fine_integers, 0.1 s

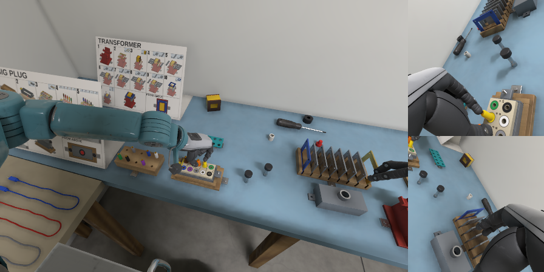R 383 -335 194, 1 -1 -100, 87 50 0, 96, tips 15 -12 123, 21 106 124, 4 106 125. L 442 118 86, 2 -1 -100, -76 65 -2, 9, tips 15 -30 124, 15 -64 125, 6 -43 74. Base. Head 15 48. Camera 119 20 578, 65 17 -74, 26 -97 0
38329,-33495,19394,15665,27144,-40,9600,1502,-1201,12308,2121,10563,12425,406,10632,12533,44187,11774,8612,-13053,28459,-271,934,1491,-2952,12436,1507,-6442,12490,615,-4330,7383,0,0,0,2630,8377

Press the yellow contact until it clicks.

38404,-33460,19377,15669,27150,-51,9600,1500,-1198,12309,2123,10560,12426,403,10630,12534,43931,11967,7836,-13129,28569,49,926,1473,-2963,12435,1530,-6345,12515,571,-4354,7335,1,-20,0,2626,8375
